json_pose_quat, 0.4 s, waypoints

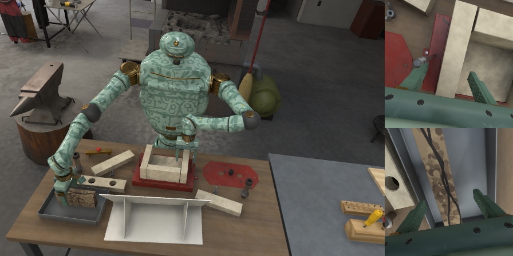R 637 -396 71, 0 0 -100, 100 -2 0, 92. L 381 105 108, 26 0 -97, 0 -100 0, 78. Base. Camera 1342 89 1108, -78 2 -63, -6 99 10
{"right": {"position": [0.637, -0.396, 0.071], "rotation": [0.000, -0.713, -0.701, -0.002], "gripper": 0.092}, "left": {"position": [0.381, 0.105, 0.108], "rotation": [0.000, -0.991, 0.002, -0.132], "gripper": 0.078}, "base": [0.000, 0.000, 0.000]}

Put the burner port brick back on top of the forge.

{"right": {"position": [0.612, -0.373, 0.129], "rotation": [0.004, -0.821, -0.571, -0.001]}, "left": {"position": [0.389, 0.112, 0.210], "rotation": [-0.003, -0.993, 0.048, -0.112]}}
